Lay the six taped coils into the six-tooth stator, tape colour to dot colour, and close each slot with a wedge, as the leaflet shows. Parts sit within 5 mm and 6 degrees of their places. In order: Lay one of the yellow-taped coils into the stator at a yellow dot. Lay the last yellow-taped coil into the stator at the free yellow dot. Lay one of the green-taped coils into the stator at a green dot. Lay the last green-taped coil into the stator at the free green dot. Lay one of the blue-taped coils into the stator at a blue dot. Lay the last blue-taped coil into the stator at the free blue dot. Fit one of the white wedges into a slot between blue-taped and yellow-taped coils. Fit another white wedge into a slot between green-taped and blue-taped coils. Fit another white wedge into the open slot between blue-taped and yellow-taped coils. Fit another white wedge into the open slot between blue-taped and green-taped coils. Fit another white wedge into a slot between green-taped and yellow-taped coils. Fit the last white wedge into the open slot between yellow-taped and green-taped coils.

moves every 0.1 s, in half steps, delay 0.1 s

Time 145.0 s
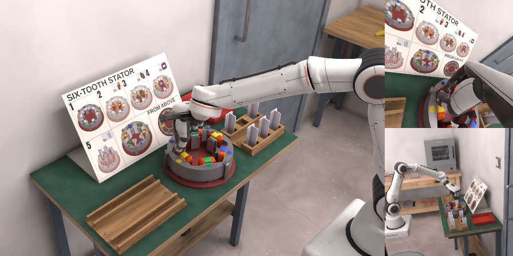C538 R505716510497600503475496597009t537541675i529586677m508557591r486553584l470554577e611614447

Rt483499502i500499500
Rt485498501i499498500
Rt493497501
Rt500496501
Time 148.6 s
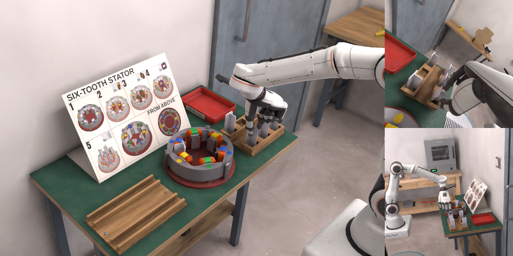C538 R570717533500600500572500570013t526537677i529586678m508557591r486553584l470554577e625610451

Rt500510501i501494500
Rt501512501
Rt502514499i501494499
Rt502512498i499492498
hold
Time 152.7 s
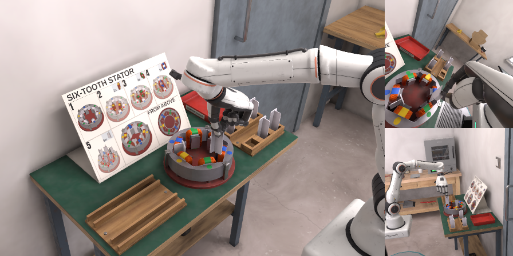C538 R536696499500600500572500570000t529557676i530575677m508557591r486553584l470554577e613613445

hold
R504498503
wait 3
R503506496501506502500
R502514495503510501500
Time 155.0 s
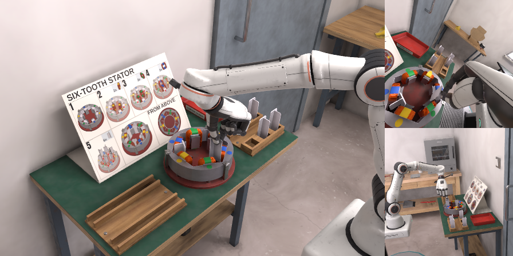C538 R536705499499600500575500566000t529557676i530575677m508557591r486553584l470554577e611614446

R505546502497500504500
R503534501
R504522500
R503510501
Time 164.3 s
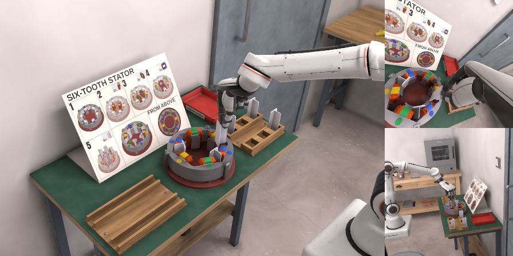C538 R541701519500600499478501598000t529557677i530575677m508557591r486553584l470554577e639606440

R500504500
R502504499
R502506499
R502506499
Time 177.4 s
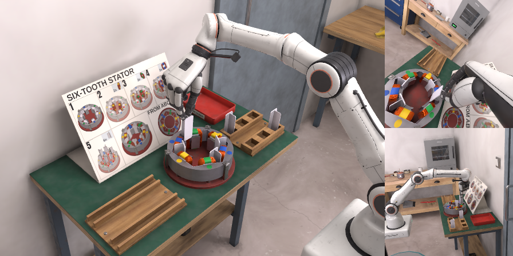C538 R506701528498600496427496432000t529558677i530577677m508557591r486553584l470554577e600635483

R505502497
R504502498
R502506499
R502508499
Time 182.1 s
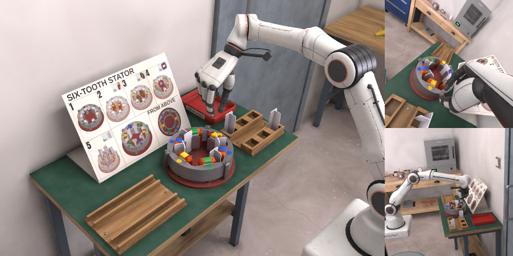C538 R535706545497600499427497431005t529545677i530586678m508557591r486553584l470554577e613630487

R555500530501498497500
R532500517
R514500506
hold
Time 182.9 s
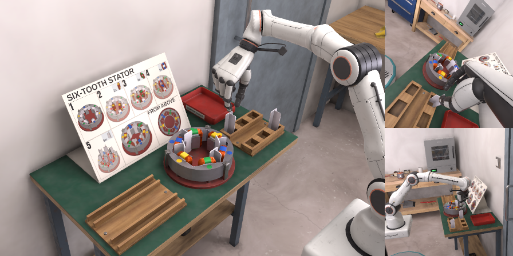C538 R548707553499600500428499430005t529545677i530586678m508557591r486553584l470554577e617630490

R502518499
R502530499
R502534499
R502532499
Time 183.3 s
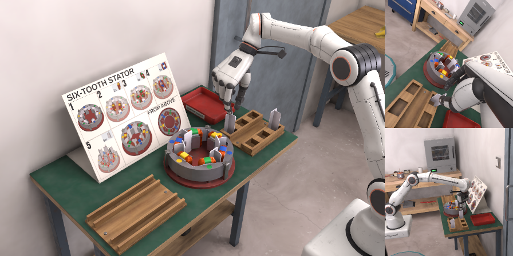C538 R548711553500600500428500430005t529545677i530586678m508557591r486553584l470554577e617631490

R501528497
R502518499
R502508499
hold
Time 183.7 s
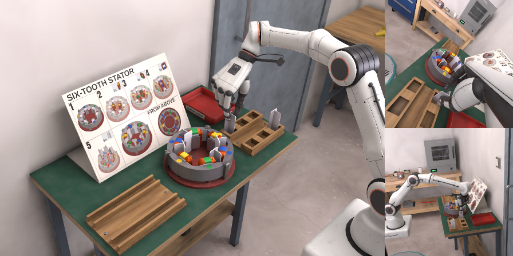C538 R548717553500600500428500430005t529545677i530586678m508557591r486553584l470554577e616632491

hold
Rt500512499i500494500
hold
Ri500494499
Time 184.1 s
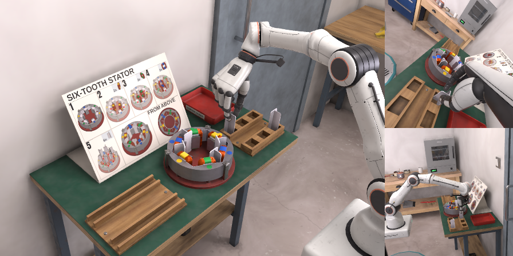C538 R548717553500600500428500430000t529551677i530583678m508557591r486553584l470554577e616632491

Ri500492498
Ri499494498
Ri499494499
Rt499503499i498492498
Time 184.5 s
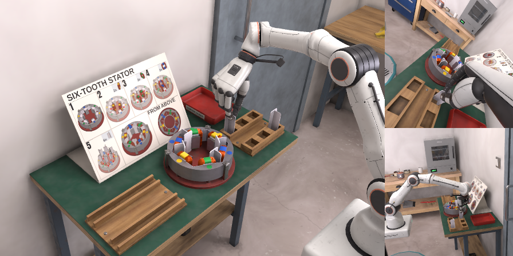C538 R548717553500600500428500430000t529556677i530576677m508557591r486553584l470554577e616632491

Rt499505499i499492498
Rt499507498i499491496
Rt502510498i501492497
Rt502512497i501495498
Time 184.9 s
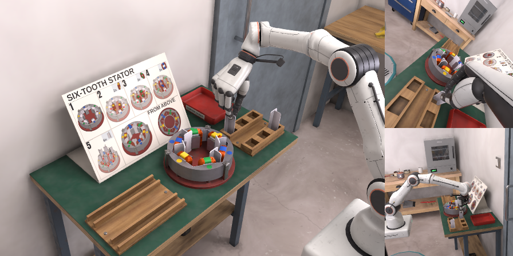C538 R548717553500600500428500430000t528555677i529574677m508557591r486553584l470554577e616632491

hold
R501494497
R501472497
R502446499
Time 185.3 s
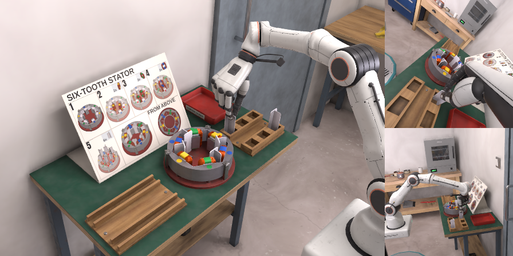C538 R548716553500600500428499430000t529558677i531576678m508557591r486553584l470554577e616632491

R502424499
R498416496500502500500
R491418482499510498500
R480426463499520498500
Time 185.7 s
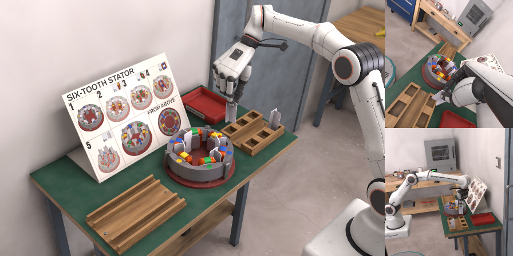C538 R548700552499600500427500431000t529558677i531576678m508557591r486553584l470554577e617629489

R466454437500532500500
R455484417500542500500
R451500408500548500500
R449502405501550502500
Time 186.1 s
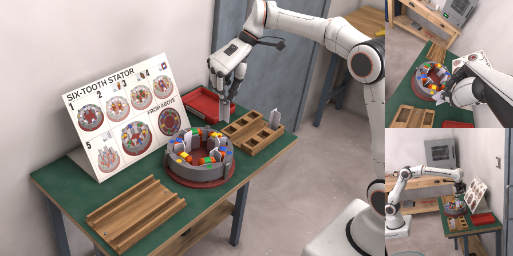C538 R539692538501600499412500453000t529558677i531576678m508557591r486553584l470554577e621619475

R449504405502550504500
R450504407502548504500
R453504412502546504500
R454504416502544504500
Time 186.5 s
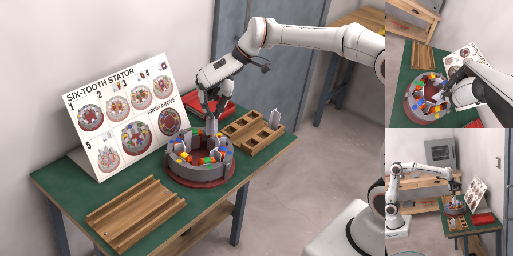C538 R528694518501600499401501488000t529558677i531576678m508557591r486553584l470554577e628610456

R458504423502542504500
R462504430502538504500
R469502442502530504500
R476502456501522502500
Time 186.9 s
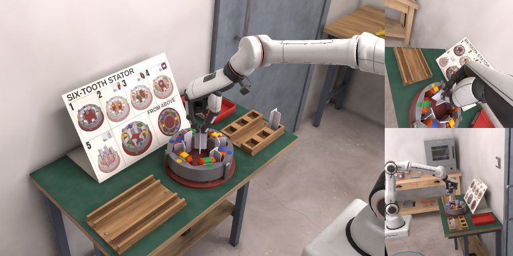C538 R519695502500600499402500519000t529558677i531576678m508557591r486553584l470554577e634607445

R488500474501512502500
hold
R502498499
hold
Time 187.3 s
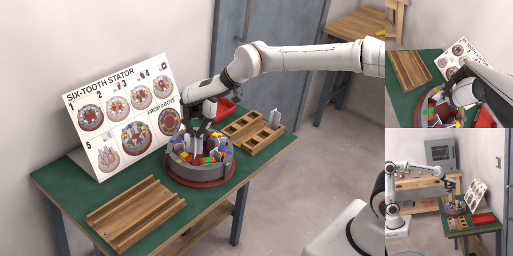C538 R516695497499600500404499527000t529558677i531576678m508557591r486553584l470554577e636607442

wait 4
R503498501
hold
R503498501
hold
R505504502501502502500
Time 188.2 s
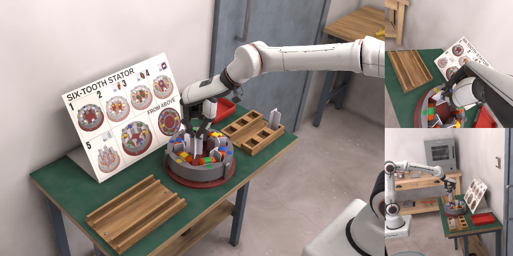C538 R516695497499600500404499526000t529558677i531576678m508557591r486553584l470554577e636607442

R506510503505508504500
R505512502505510504500
R504512500
R503514501
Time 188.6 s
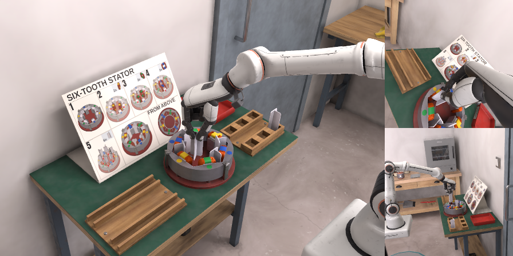C538 R517698498497600502405497531000t529558677i531576678m508557591r486553584l470554577e637607441

R503516501
R503516501
R503512501
R503508501
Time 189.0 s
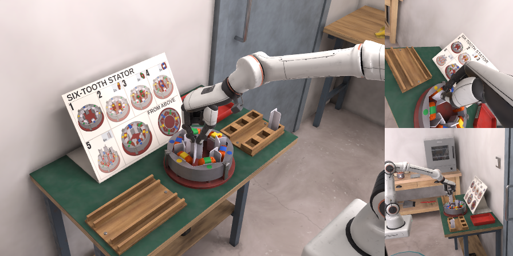C538 R517701498497600502405497531000t529558677i531576678m508557591r486553584l470554577e636607441

R504508503
R504508503
R503506501
R502506499
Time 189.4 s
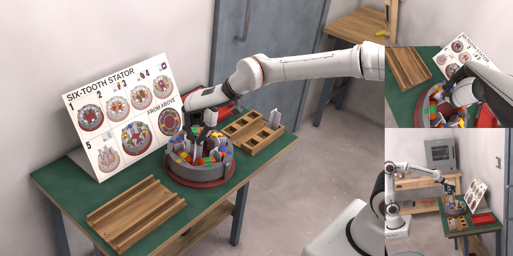C538 R517703498497600502405497531000t529558677i531576678m508557591r486553584l470554577e636607442

R502508499
R502506499
hold
hold
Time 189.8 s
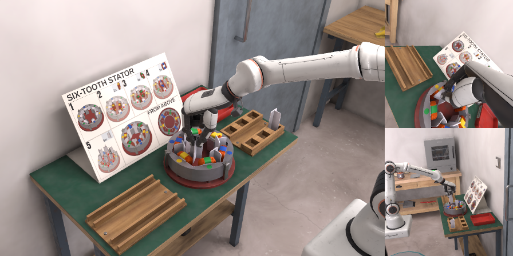C538 R517704498497600502405497531000t529558677i531576678m508557591r486553584l470554577e636607442

hold
R503490501
R503480501
R500476500
R500480500
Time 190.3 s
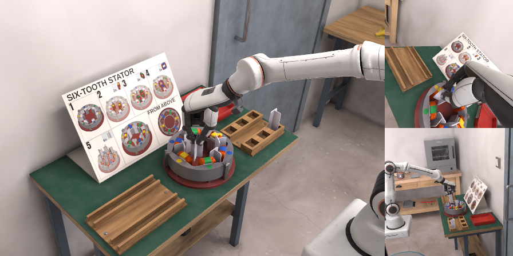C538 R517702498497600502405497531000t529558677i531576678m508557591r486553584l470554577e636607442

R502488499
R503494501
hold
hold
R501500506489502497500
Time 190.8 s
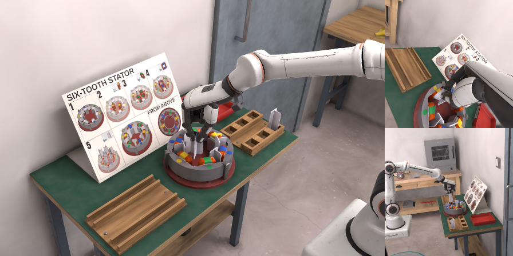C538 R517700498497600502405497531000t529558677i531576678m508557591r486553584l470554577e637607441

R499502510479502495500
R498506508485502497500
R499510503495500498500
R502514499
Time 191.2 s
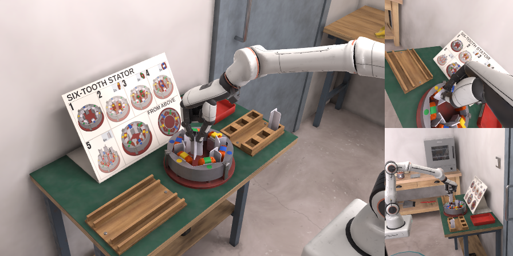C538 R516701499500600492405502532000t529558677i531576678m508557591r486553584l470554577e633607444

R504516500
R504514500
R502510499
R501506502
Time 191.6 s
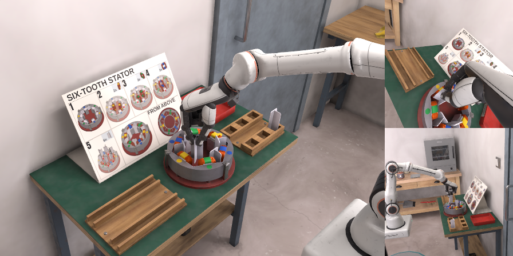C538 R517704499500600492405503532000t529558677i531576678m508557591r486553584l470554577e632608445

hold
R504502503
R503504501
R502508499
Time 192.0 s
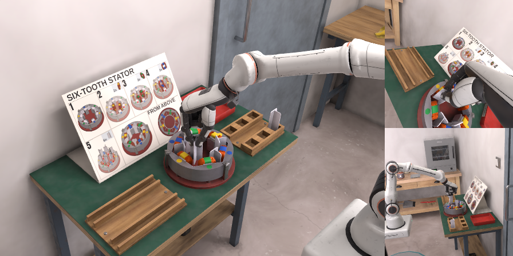C538 R516705499500600492405502532000t529558677i531576678m508557591r486553584l470554577e631608445

R502506499
R502504499
hold
hold
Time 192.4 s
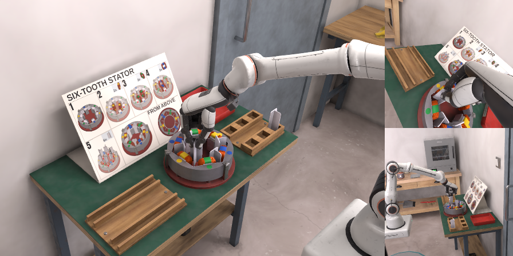C538 R516707499500600492405502532000t529558677i531576678m508557591r486553584l470554577e631608446

hold
R504514498
R504532498503500501500
R502538499
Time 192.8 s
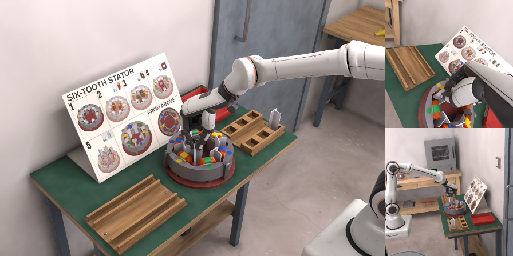C538 R517709499500600492405502532000t529558677i531576678m508557591r486553584l470554577e631608446

R503534501503500501500
R503530501
R501522502
R501510502t499500499i499497498
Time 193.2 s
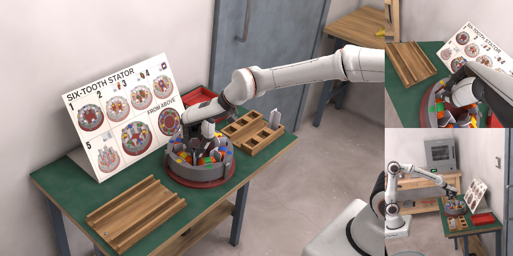C538 R517716499500600493405502532000t530558677i531576678m508557591r486553584l470554577e629608447

Rt498500498i498497498
Rt497501498i498496498
R502500504t497503497i498493497
Rt501492498i499506500
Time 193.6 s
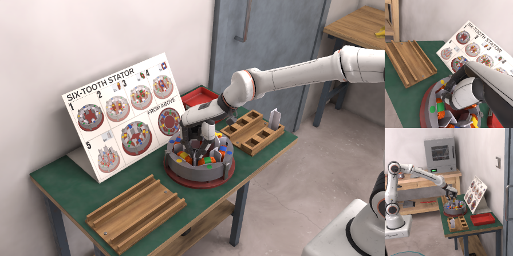C538 R516717499500600494405502532000t529555676i529575677m508557591r486553584l470554577e628609447

Rt504491498
Rt505486500
Rt505485502i501506500
Rt503493502i501506500
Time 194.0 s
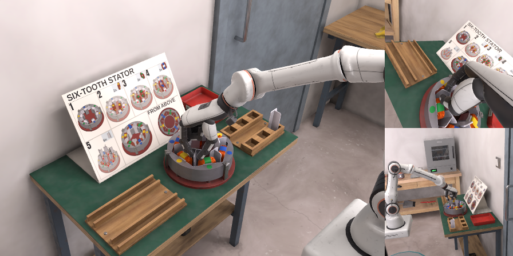C538 R516717499500600494405502532000t533547673i528579676m508557591r486553584l470554577e628609447

Rt501503501i502506500
Rt497505501i502508501
Rt495504501i501508502
Rt493501501i499507503
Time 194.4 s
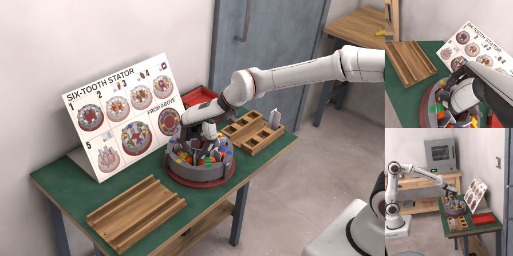C538 R516717499500600494405502532001t534548675i530584675m508557591r486553584l470554577e628609447

Rt494500501i498503502
Rt496500500i497501501
Rt499500500i498501501
Rt501500501
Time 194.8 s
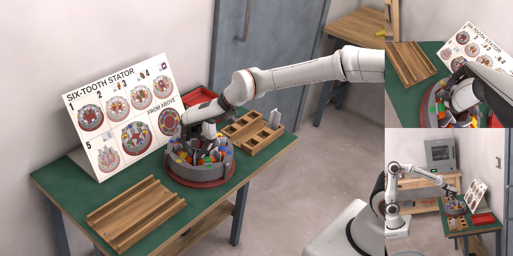C538 R516717499499600494405501532000t528550675i528584676m508557591r486553584l470554577e628608447

Rt503500501i500501502
R504500503t502501501i502503502
R505478502t500500501i503505502
R510456506500504500500t495501500i503506501
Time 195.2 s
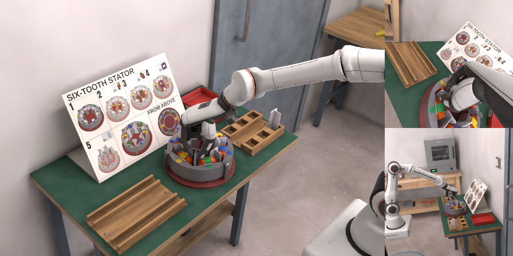C538 R516716499500600494405502532000t530550676i529584677m508557591r486553584l470554577e628608447

R528450522500520500500t494501500i502506500
R549462537502538499500i500504499
R563478545502546499500i498498499
R567490548501548497500i498496500
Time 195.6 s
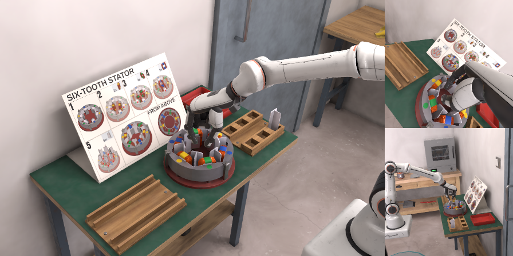C538 R524708505498600494413501550002t525551677i531591677m508557591r486553584l470554577e635607443

R570498549500548496500i499495500
R570500549503550496500i500498501
R574500553504554495500
R578498556503558494500
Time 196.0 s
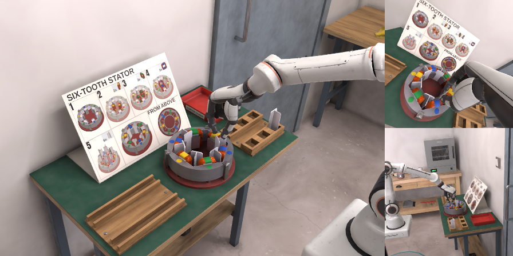C538 R538707515496600495438502578000t524551677i529586678m508557591r486553584l470554577e642606439

R580498559502560495500
R580500559502560495500
R581500561503560494500
R582498560503560494500
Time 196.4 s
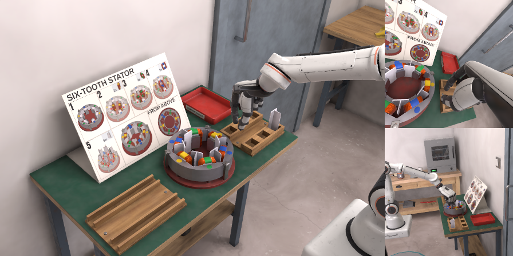C538 R556707528496600496479503598000t524551677i529586678m508557591r486553584l470554577e644606437

R582500560503560494500
R581500561503560494500
R581500561502562495500
R582500560501562493500
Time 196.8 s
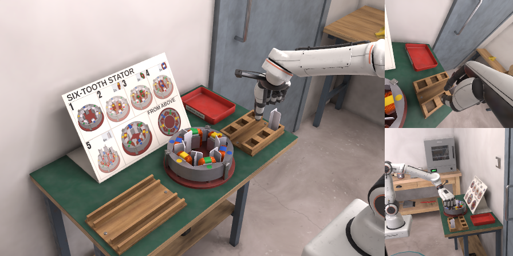C538 R573707542496600499524502597000t524551677i529586678m508557591r486553584l470554577e642606440

R581500558501560493500
R576502557502556495500
R563502545502546495500
R544502531502534495500
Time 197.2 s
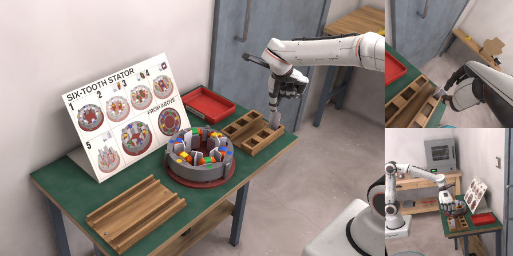C538 R590707555498600500563502578000t524551677i529586678m508557591r486553584l470554577e636607448

R524500514500518496500
hold
hold
R500500500502500499500
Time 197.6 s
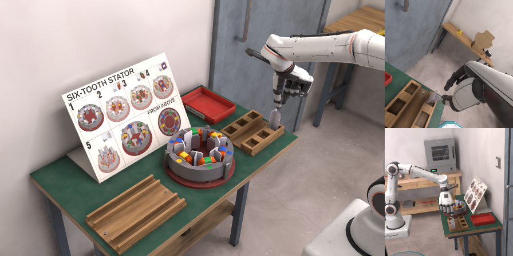C538 R594707558499600500571501570000t524551677i529586678m508557591r486553584l470554577e633609453

hold
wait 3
R501498497
hold
hold
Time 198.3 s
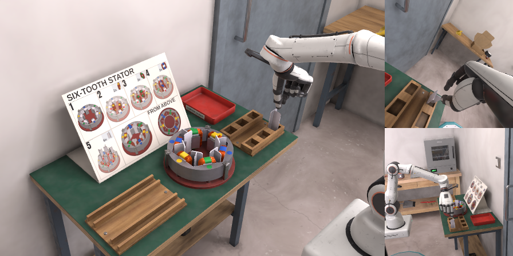C538 R594707558500600500571500570000t524551677i529586678m508557591r486553584l470554577e633609453

hold
R502512499
R502526499
R501534497
